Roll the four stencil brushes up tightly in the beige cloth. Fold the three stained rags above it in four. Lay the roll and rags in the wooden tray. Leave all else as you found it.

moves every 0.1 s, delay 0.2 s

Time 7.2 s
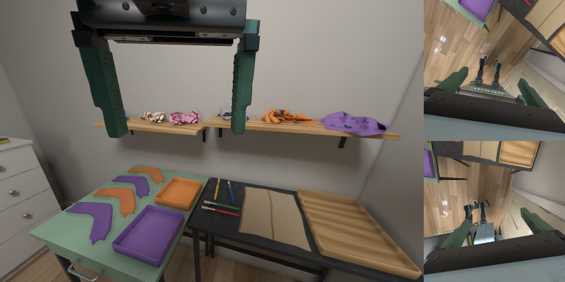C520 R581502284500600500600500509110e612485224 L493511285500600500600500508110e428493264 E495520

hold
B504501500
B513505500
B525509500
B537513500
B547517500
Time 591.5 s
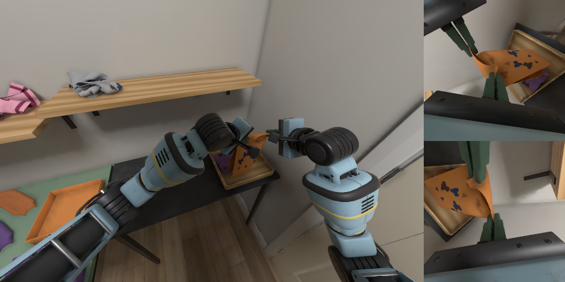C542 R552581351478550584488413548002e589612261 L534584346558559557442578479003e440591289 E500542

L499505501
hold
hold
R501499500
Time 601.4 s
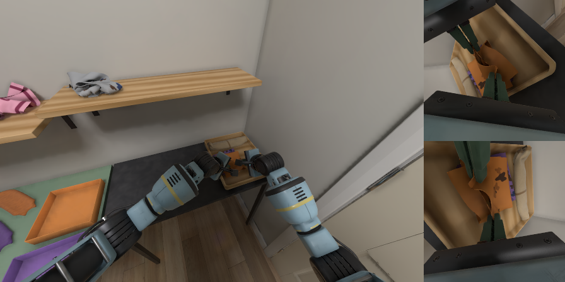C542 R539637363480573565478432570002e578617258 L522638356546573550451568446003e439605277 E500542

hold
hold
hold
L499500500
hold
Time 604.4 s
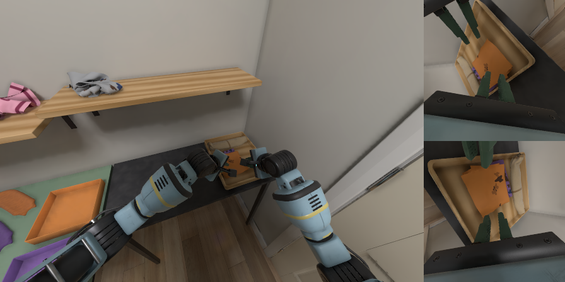C542 R542624353481574564479433571017e582618255 L517625347545574550450567445018e432606276 E500542

R501486493 L499486494
R501490495 L499490496
L499495498
hold
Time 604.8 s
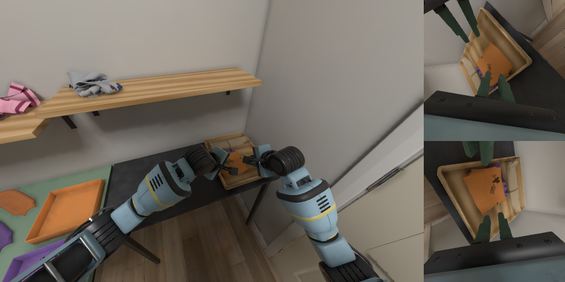C542 R542617349481574564479433571017e583617256 L517618344545574550450567445018e431605277 E500542

R500500500
hold
B500500501
B500501509
B500502525
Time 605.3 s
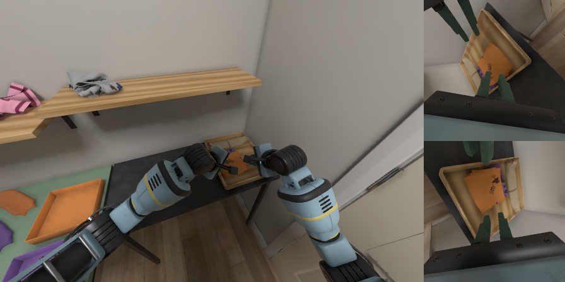C542 R542617349481574564479433571017e583617256 L517618343545574550450567445018e431605277 E500542

B500504542
B500505555
B500506562
B500506565
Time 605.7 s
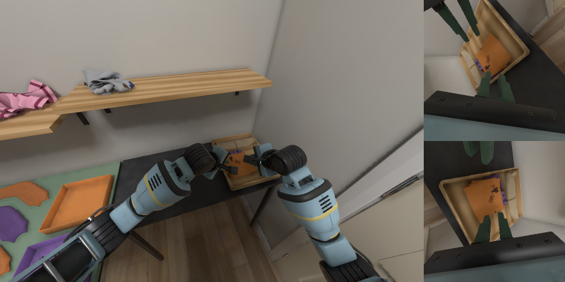C542 R542617349481574564479433571017e583617256 L517617343545574550450567445018e431605277 E500542

B500505564
B500505555
B500504543
B500502527
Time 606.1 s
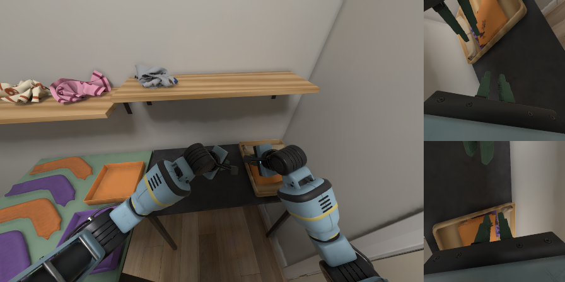C542 R542617349481575564479433571017e583617256 L517617343545574550450567445018e431605277 E500542

hold
hold
L501500500
hold
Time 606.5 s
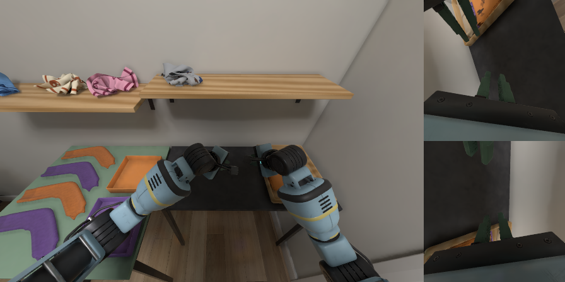C542 R542617349481575564479433572017e583617256 L517617343545574549450567445018e431605277 E500542

hold
R500498500 L500498500
R500491501501500500500e513487504 L500491501501500500500e496488503
R500479502e524470506 L500480502e493473504
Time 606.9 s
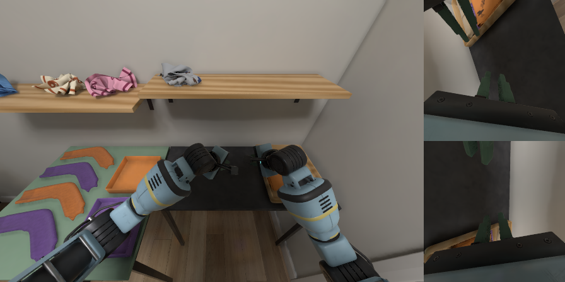C542 R542617349481575564479433571017e583617256 L517617343545574550450567445018e431605277 E500542

R501471502501500500500e526458506 L500471502501500500500e493463503
R500470500501500500500e523456504 L500470500501500500500e495461501
R500473500e518459501 L499474500e495463498
R500478500e514461499 L499479500e497465496
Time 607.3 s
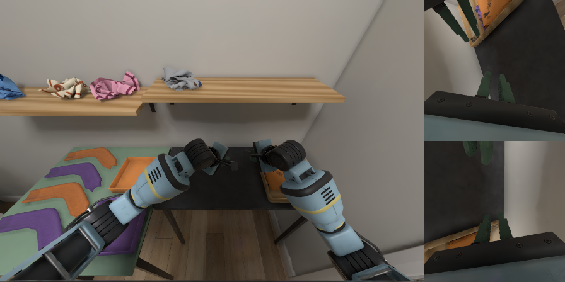C542 R542614353481573565479432570017e591612262 L517615348545573551450568447018e429601283 E500542

R500485499e512463496 L500485499e498468493
R500494498498500501500e509466493 L500493498498500500500e499470490
R501504497497500501500e507478494 L500504498e500482492
R501508498e505492497 L500508498498500500500
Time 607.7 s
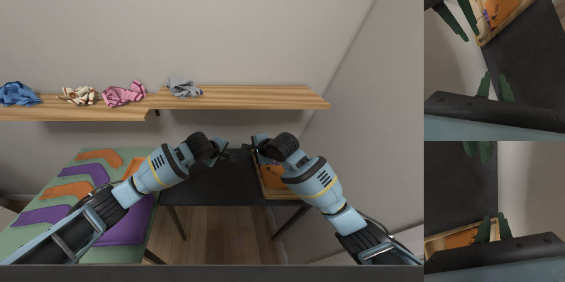C542 R542615363481573566479432570017e598606272 L517616357545573551450568447018e428597291 E500542

R500507499
hold
hold
L494492498501499500500
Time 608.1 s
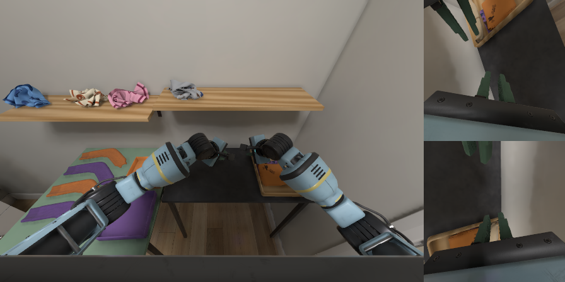C542 R542621367481575564479434572017e599604275 L517622361545574549450567445018e428596293 E500542

L488484496501498499500
L482475493502496498500
L478469491503495498500
L476466490503495498500
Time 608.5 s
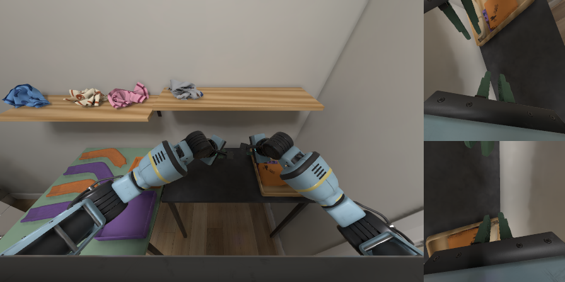C542 R542620367481575564479433572017e599604275 L514618360545574551451568445018e425596293 E500542

L476465490502495498500
L476466490502495499500
L475466491503494499500
L476465492503494498500
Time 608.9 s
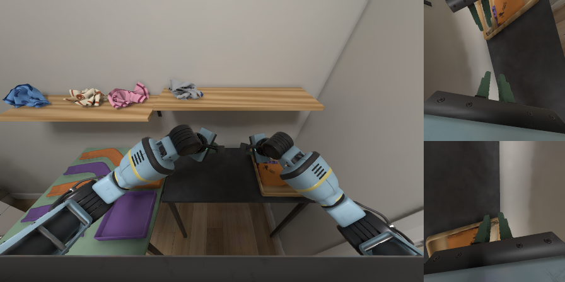C542 R542620367480575564479433572017e600604275 L503602355543570558458572444018e414593292 E500542

L477465494502495498500
L478463499502494499500
L480462503502493499500
R500500500 L482461505502493499500
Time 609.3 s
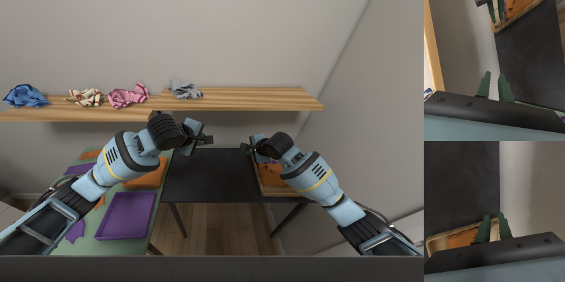C542 R542620367480575564479433572017e600604275 L493589353540567563464575444018e408589292 E500542

L481461506502494499500
L481461506502494499500
L481462506502493499500
L481463508502493499500
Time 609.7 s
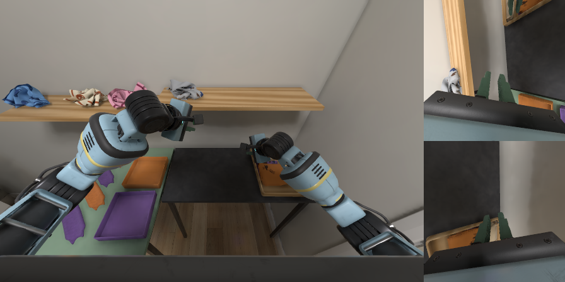C542 R542620367481575564479433572017e599604275 L484570355534564569472577443018e406579297 E500542

L482467512502493499500
L484474522501493500500
L487481532500493500500
L488486537500493500500
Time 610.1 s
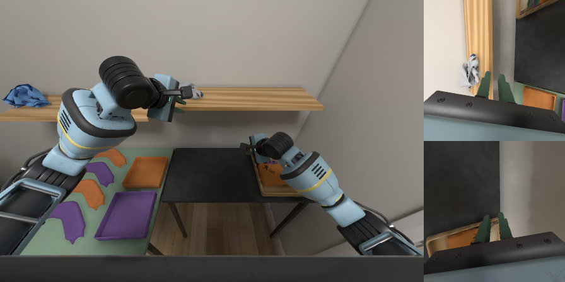C542 R542620367481575564479433572017e599604275 L476555359527561574479579442018e406571300 E500542

L489488538501493500500
L491491531501494500500
L494494522501496500500
L497496511
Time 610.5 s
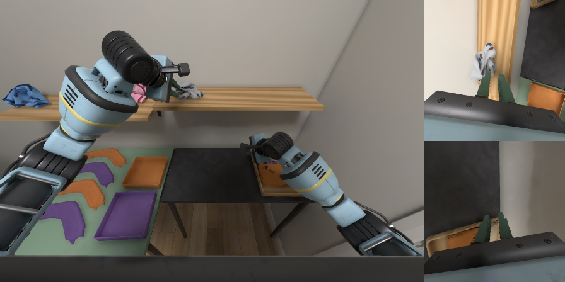C542 R542620367481575564479433572017e599604275 L471549375519562576485579440018e409564303 E500542

L499499504500499500500
hold
hold
hold
